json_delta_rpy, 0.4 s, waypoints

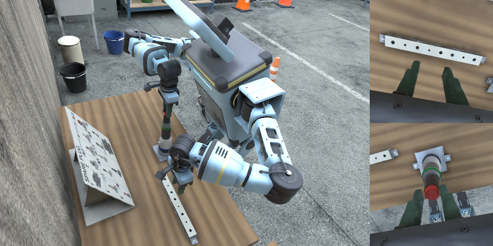R 335 41 267, 0 0 -100, -1 -100 0, 28. L 412 344 171, 1 0 -100, 0 -100 0, 38. Base. Camera 669 788 954, -37 -64 -67, -90 43 8

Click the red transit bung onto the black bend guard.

{"right": {"position": {"x": 2.6, "y": -25.5, "z": 40.2}, "rotation": {"roll": 0.0, "pitch": 0.5, "yaw": 0.0}, "grip": 0.38}, "left": {"position": {"x": 0.0, "y": 0.0, "z": -0.5}}, "base": {"forward": 0.1, "left": -0.1, "turn_left": 0.0}}
